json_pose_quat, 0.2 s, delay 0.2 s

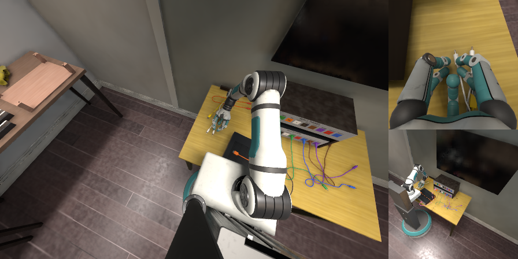R 433 208 790, -69 10 -72, 66 49 -57, 23, tips 0 -22 147, 21 -7 147, 10 13 147, 12 -17 93, -16 -5 146. Base. Camera -1 211 1637, 39 16 -91, 37 -93 0
{"arm": {"position": [0.433, 0.208, 0.790], "rotation": [0.346, -0.482, -0.791, 0.146], "gripper": 0.023, "thumb": [0.000, -0.022, 0.147], "index": [0.021, -0.007, 0.147], "middle": [0.010, 0.013, 0.147], "ring": [0.012, -0.017, 0.093], "little": [-0.016, -0.005, 0.146]}, "base": [0.000, 0.000, 0.000]}

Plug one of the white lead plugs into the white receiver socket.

{"arm": {"position": [0.415, 0.220, 0.773], "rotation": [0.359, -0.476, -0.788, 0.153], "ring": [0.012, -0.017, 0.094]}}
